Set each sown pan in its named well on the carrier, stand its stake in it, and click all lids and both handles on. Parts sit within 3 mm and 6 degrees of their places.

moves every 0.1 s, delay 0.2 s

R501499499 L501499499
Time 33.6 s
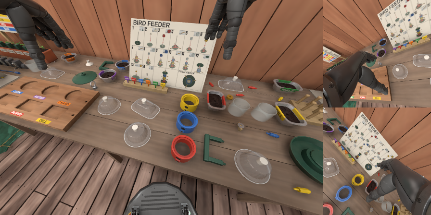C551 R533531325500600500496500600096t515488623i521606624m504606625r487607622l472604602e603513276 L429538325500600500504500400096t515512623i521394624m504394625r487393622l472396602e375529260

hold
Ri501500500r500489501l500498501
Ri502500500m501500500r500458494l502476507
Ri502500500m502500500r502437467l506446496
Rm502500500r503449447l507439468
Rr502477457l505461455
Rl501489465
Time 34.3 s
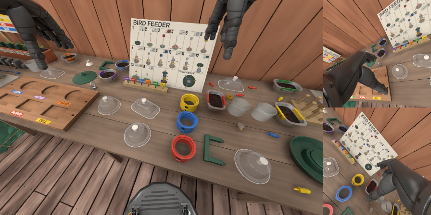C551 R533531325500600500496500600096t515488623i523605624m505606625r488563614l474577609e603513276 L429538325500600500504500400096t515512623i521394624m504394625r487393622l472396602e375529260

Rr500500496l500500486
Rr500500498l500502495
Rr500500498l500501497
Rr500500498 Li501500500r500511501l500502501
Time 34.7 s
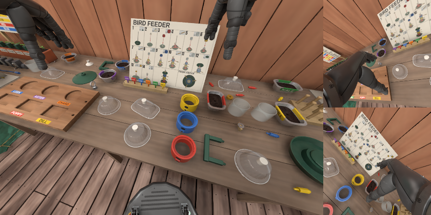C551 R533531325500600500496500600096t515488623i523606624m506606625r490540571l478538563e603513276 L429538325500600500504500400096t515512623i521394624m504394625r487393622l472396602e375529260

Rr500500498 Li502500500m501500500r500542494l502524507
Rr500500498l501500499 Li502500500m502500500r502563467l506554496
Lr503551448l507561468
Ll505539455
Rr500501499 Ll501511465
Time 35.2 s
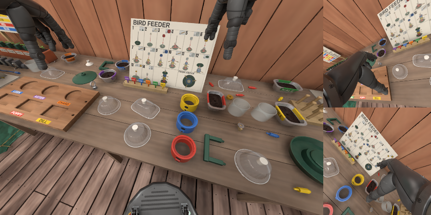C551 R533531325500600500496500600096t515488623i523606624m506606625r490540567l479539560e603513276 L429538325500600500504500400096t515512623i523395624m505394625r488450603l476437606e375529260

Ll500499484
Ri501498501 Lr500499495l500499494
R500491499t500505501i500492501m500495500
R500478499i500493501
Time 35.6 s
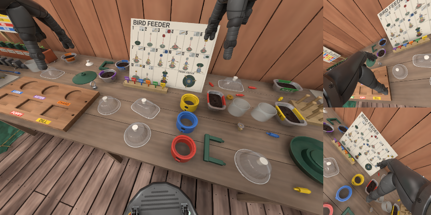C551 R533531325500600500496500600096t515488623i523606624m506606625r490540566l479539560e603513276 L429538325500600500504500400096t515512623i523394624m506394625r490461570l478461562e375529260

R500463498t500504501m500495500
R500453498t500503501i500501500m501500500
R500453498t500511502i500496501m500496500r500500499l500500499
R500461499t500503500i500499500m500497500r500500499l500499500e484482495
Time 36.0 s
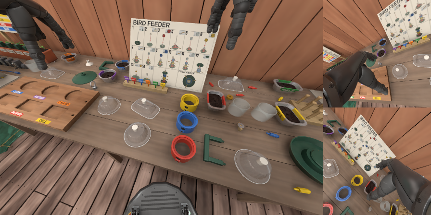C551 R533524325500600500496500600092t515492624i523598625m506601625r490540566l479539560e601511276 L429538325500600500504500400096t515512623i523394624m506394625r490460566l478461560e375529260

R501475499t500507501i500496500m500495500l500500499 L500499499
Rt500518501i500490501m500490500r500500497l500500498
Rt500497499i500502500m500500499r500500501l501500500
Rm500503500r500500501l500500501
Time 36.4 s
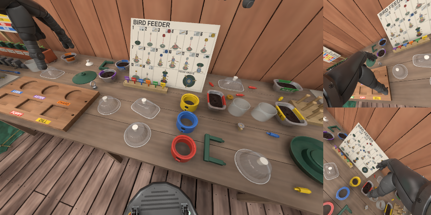C551 R533508324500600500496500600081t515500625i523595626m506597625r490540565l479539559e595503274 L429538324500600500504500400096t515512623i523394624m506394625r490460566l478461560e375529260

hold
hold
hold
R501498498
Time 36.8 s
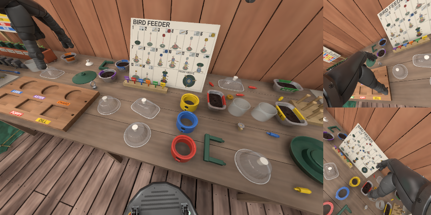C551 R533508324500600500496500600085t515498625i523597626m506598625r490540566l479539559e595503274 L429538324500600500504500400096t515512623i523394624m506394625r490460566l478461560e375529260

hold
hold
hold
B500499499
B501496493
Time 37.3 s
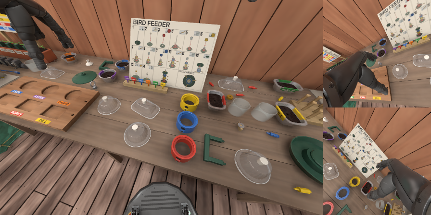C551 R533508324500600500496500600087t515496624i523598626m506598625r490540566l478539560e595503274 L429537324500600500504500400096t515512623i523394624m506394625r490460566l478461560e375529260

B502490483
B504482472
B505475461
B506469451
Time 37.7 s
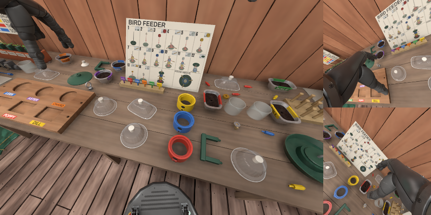C551 R533508324501600500496500600087t515496624i523598626m506598625r490540566l478539560e596504274 L430538325501600500504500400096t515512623i523394624m506394625r490460566l478461560e377529260

B506463441
B506458434
B507454427
B507452424
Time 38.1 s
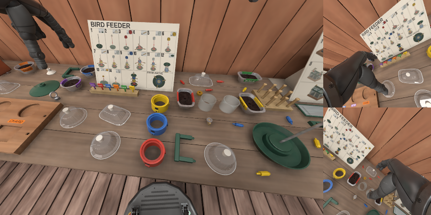C551 R534508324500600500496500600087t515496624i523598626m506598625r490540566l478539560e592504276 L430538324500600500504500400096t515512623i523394624m506394625r490460566l478461560e372529256

B507450421
B508448419
B508449420
B507451422
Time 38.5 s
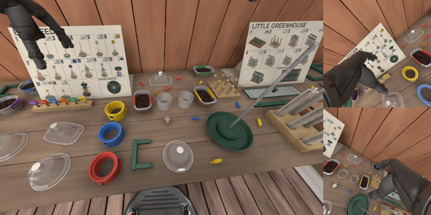C551 R533508324500600500496500600087t515496624i523598626m506598625r490540566l478539560e595503274 L429538324500600500504500400096t515512623i523394624m506394625r490460566l478461560e375529259

B507454427
B507457432
B506462439
B505467447
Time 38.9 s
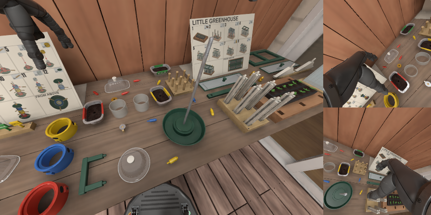C551 R533508324500600500496500600087t515496624i523598626m506598625r490540566l478539560e590503275 L429537324500600500504500400096t515512623i523394624m506394625r490460566l478461560e371529255

B505474459
B504480469
B503487480
B501494491
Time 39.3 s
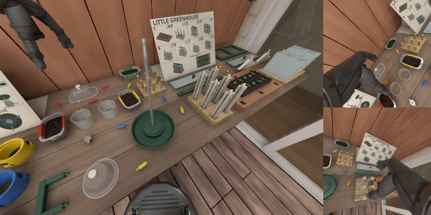C551 R533508324500600500496500600087t515496624i523598626m506598625r490540566l478539560e594503274 L429537324500600500504500400096t515512623i523394624m506394625r490460566l478461560e374529259

hold
hold
hold
hold
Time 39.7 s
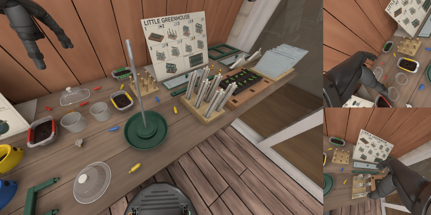C551 R533508324500600500496500600087t515496624i523598626m506598625r490540566l478539560e595503274 L429537324500600500504500400096t515512623i523394624m506394625r490460566l478461560e375529260

hold
L504506511500497500500t500495501i501508501m500505500
L505514523500494500500
L508523538500491500500t500496501m500505500
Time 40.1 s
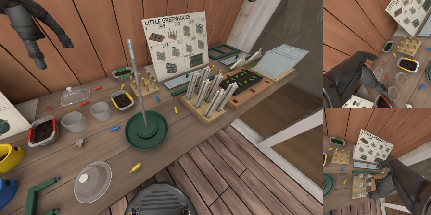C551 R533508324500600500496500600087t515496624i523598626m506598625r490540566l478539560e595503274 L429538325500600500505500400096t515512623i523395624m506394625r490460566l478461560e375529260

L510527546500490500500t500497501i500501500m500501500
L511530550500489500500t500490502i499504501m500504501r500500499l500500499
L511531552501488501500t500497500i499500500m500502500e524503531
L510531551501488501500t500495501i500503500m500503500e526502530
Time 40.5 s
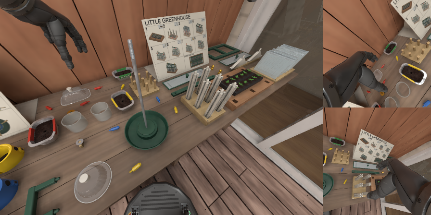C551 R533508324500600500496500600087t515496624i523598626m506598625r490540566l478539560e595503274 L432547340501600499516499401091t515506625i524402625m506399625r490460566l478461560e380530267

L510530551501488500500t500487501i500507501m500508500r500500497l501499498
L510530551501488500500t500502499i500498500m501500500r500500501l501500500
L511531552501488500500r500500501
L511531552502488501500
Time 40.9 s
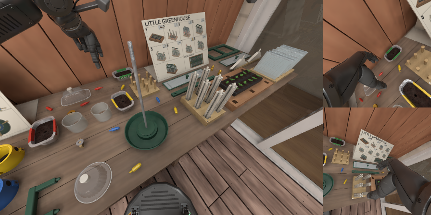C551 R533508324500600500496500600087t515496624i523598626m506598625r490540566l478539560e595504274 L436561363500600499534499406073t515495626i523408626m506406626r490460564l479461558e393533283

L510532551502488501500
L509534548501488500500e547514528
L508535543501490500500t500501500
L506532530501493500500
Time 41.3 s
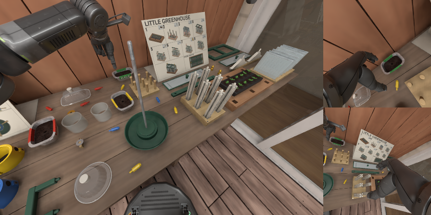C551 R533508324500600500496500600087t515496624i523598626m506598625r490540566l478539560e595504274 L440573380500600499546499411086t515504624i523402626m507402626r490460566l479461559e405537292

L504527517502496500500
L501515507
L498507503501499500500m500498499
hold
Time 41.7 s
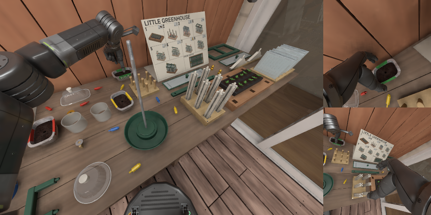C551 R533508324500600500496500600087t515496624i523598626m506598625r490540566l478539560e594503274 L442584391500600500554500416086t515504624i523402626m507404626r490460566l479461559e418542299

Lm500496499
hold
Lm500494499
hold
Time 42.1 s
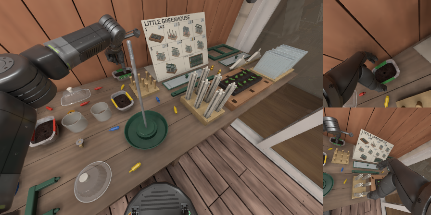C551 R533508325500600500496500600087t515496624i523598626m506598625r490540566l478539560e594504275 L442585392499600501554502416086t515504624i523402626m506405626r490460566l479461559e419543300

L496506501m501494498
L495517503497502498500m501493498
L494527504496502498500
L493530504
L492525503t500494500i500504500m501504500
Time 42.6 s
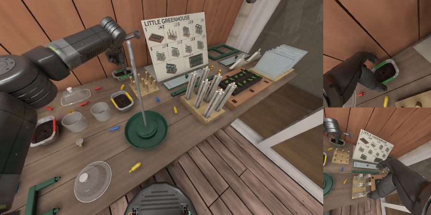C551 R533508325500600500496500600087t515496624i523598626m506598625r490540566l478539560e594504275 L443587392499600502554502416086t515504624i523402626m506405625r490460566l479461559e419545301

L492516503t500488500i500510500m501506500
Lt500488500i500511500m500498500
L494502501t500496500i500510499
Lt500498500i500499500m500502499
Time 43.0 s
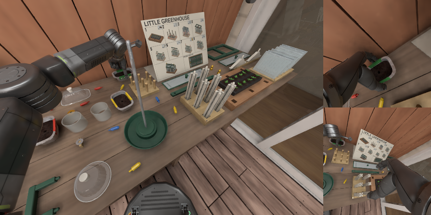C551 R533508325500600500496500600087t515496624i523598626m506598625r490540566l478539560e594504275 L442596393499600501553501415071t515497624i523409626m507413626r490460566l479461559e418549301

Lt500493500i500499500m500506498r500500499l500500499
Lt501486500i500501500m500507498r500500497l500500497
Lt501485500i500505500
Lt500484500i500507500m499506499r500500497l501500497
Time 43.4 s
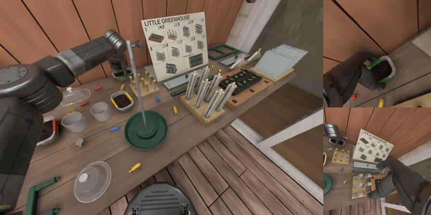C551 R533508325500600500496500600087t515496624i523598626m506598625r490540566l478539560e594504275 L442596393499600500553501415069t515496624i524410625m507416626r490460566l479461559e418549301

Lm499507499r500500497l501499497
hold
Lr500500497l500500498
Lr500500497l500500498
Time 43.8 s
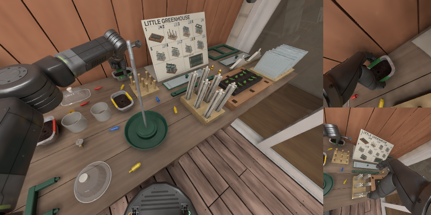C551 R533508325500600500496500600087t515496624i523598626m506598625r490540566l478539560e594504274 L442596393499600500553500415064t516494624i524413625m506417626r491460561l479460555e419549301

L495498500
L495487500
L495473500r499499498l500499499e504484499
L496455498
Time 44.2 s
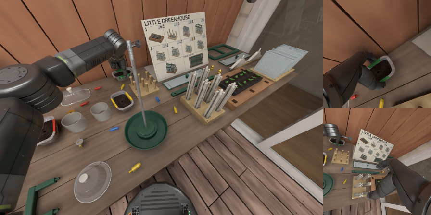C551 R533508324500600500496500600087t515496624i523598626m506598625r490540566l478539560e594504274 L442596393500600500553500415064t515494624i524413625m506417626r491460558l479460553e419549301

L496444493
L497448478m500505498r500498499l500499499
L500459461
L501472448
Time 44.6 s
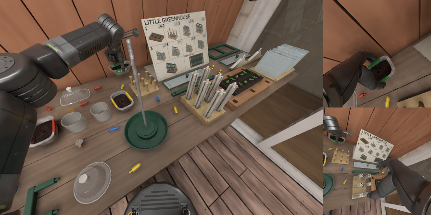C551 R533508324500600500496500600087t515496624i523598626m506598625r490540566l478539560e594503274 L442580391500600499553499415064t515494624i524413625m506417626r490459557l479459552e418540298

L502479443e460486477
L502485442e464488477
L502488445
R500499499 L502491455
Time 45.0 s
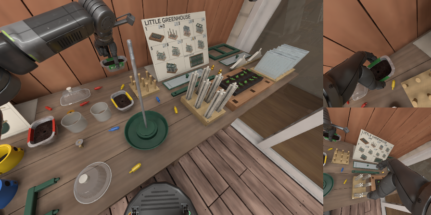C551 R533508324500600500496500600087t515496624i523598626m506598625r490540566l478539560e595503274 L442571375500600499553499415064t515493624i524413625m506416625r490457556l478458551e406535292

L501492466
L501495480
hold
hold
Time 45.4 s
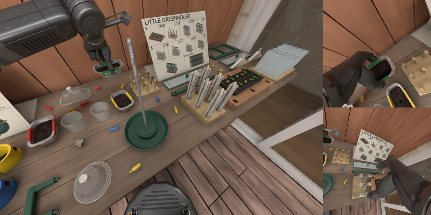C551 R533508324500600500496500600087t515496624i523598626m506598625r490540566l478539560e595503274 L443567357501600499553499415064t515493624i524413625m506416625r490457556l478458551e396533285

hold
hold
hold
L500498498
